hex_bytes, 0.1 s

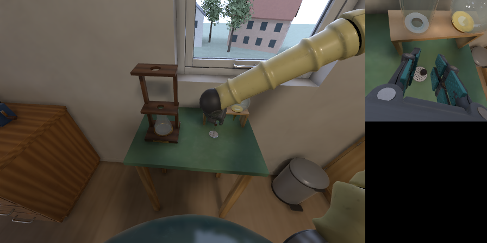R 169 449 517, 30 79 54, 87 0 -48, 33. Camera 1360, 0 67 74, 100 0 0

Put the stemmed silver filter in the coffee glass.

8067FE7FE7F47E87F7EA0
